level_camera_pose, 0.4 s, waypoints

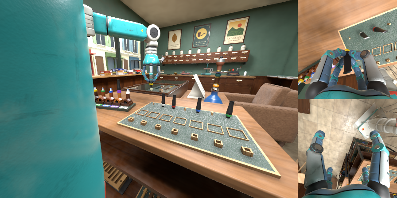R 382 -63 -209, -1 100 0, -53 0 85, 126, tips 0 -73 123, 72 0 123, 0 72 123, -72 0 123. L 13 54 545, 1 100 0, 100 -1 -5, 15, tips 0 14 123, 14 0 122, 0 -14 122, -13 0 123. Base. Head 58 16. Camera 1065, 0 28 96, 100 0 0
R596484198499600500447500585126t500500500i500500500m500500500r500500500 L503513386501600500600499495015t500500500i500500500m500500500r500500500 B500500500 E500500

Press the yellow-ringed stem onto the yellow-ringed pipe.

R595484198 L482502389501600500600499500000t500493497i490500495m500510495r511500494
